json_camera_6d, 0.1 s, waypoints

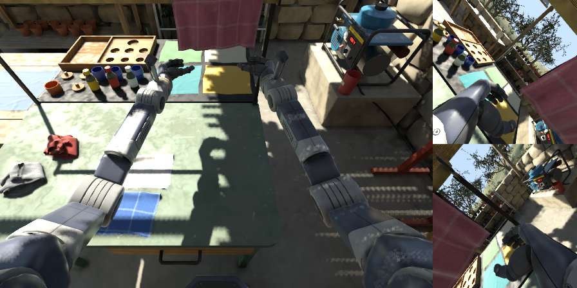R 108 -290 762, -74 -45 49, 67 -50 55, 50, tips 15 14 124, 21 79 125, 4 79 125, -13 80 121, -28 82 110. L -112 -285 775, 74 -45 50, 67 50 -55, 49, tips 15 -15 124, 21 -79 126, 4 -79 126, -12 -80 122, -28 -82 110. Base. Head 0 52. Camera 1495, 0 -61 -79
{"right": {"position": [0.108, -0.290, 0.762], "rotation": [0.003, -0.742, -0.670, 0.668, -0.497, 0.554], "gripper": 0.050, "thumb": [0.015, 0.014, 0.124], "index": [0.021, 0.079, 0.125], "middle": [0.004, 0.079, 0.125], "ring": [-0.013, 0.080, 0.121], "little": [-0.028, 0.082, 0.110]}, "left": {"position": [-0.112, -0.285, 0.775], "rotation": [0.000, -0.744, -0.668, 0.671, 0.495, -0.551], "gripper": 0.049, "thumb": [0.015, -0.015, 0.124], "index": [0.021, -0.079, 0.126], "middle": [0.004, -0.079, 0.126], "ring": [-0.012, -0.080, 0.122], "little": [-0.028, -0.082, 0.110]}, "base": [0.000, 0.000, 0.000], "head": [0.000, 0.907]}

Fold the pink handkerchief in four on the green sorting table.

{"right": {"position": [0.108, -0.289, 0.762], "rotation": [-0.001, -0.744, -0.668, 0.670, -0.497, 0.552], "gripper": 0.049, "thumb": [0.015, 0.015, 0.124], "index": [0.021, 0.079, 0.125], "middle": [0.004, 0.078, 0.125], "ring": [-0.013, 0.080, 0.122], "little": [-0.027, 0.082, 0.110]}, "left": {"position": [-0.113, -0.283, 0.775], "rotation": [0.000, -0.744, -0.668, 0.672, 0.495, -0.551], "gripper": 0.049, "thumb": [0.015, -0.015, 0.124], "index": [0.021, -0.079, 0.126], "middle": [0.004, -0.079, 0.126], "ring": [-0.012, -0.080, 0.122], "little": [-0.028, -0.082, 0.110]}, "base": [0.000, -0.001, 0.000], "head": [0.000, 0.899]}
